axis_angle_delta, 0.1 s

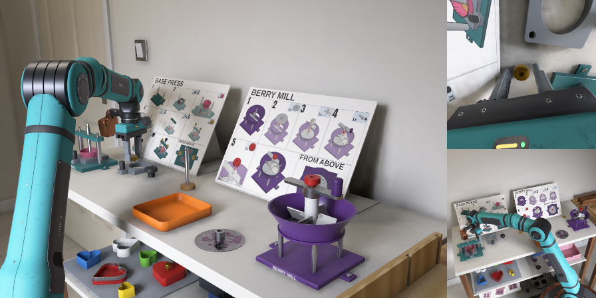R 626 610 17, 0 0 -100, -92 -40 0, 43. Camera -79 -794 444, 60 76 -26, 78 -62 -2

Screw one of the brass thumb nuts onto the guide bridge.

position: 0.0 0.0 0.0; gripper: 0.0
